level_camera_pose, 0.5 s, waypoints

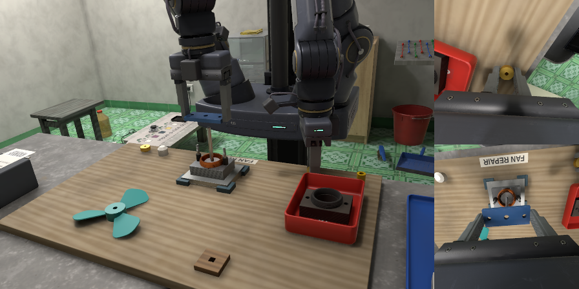R -43 220 671, 0 100 -1, 90 -1 -45, 83. L 171 352 649, 0 100 0, 11 0 99, 25. Base. Camera 386, -4 40 92, 100 9 0
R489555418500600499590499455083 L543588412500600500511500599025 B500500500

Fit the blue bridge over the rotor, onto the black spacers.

R490562418501600500590499456071 L543588412500600500511500599013
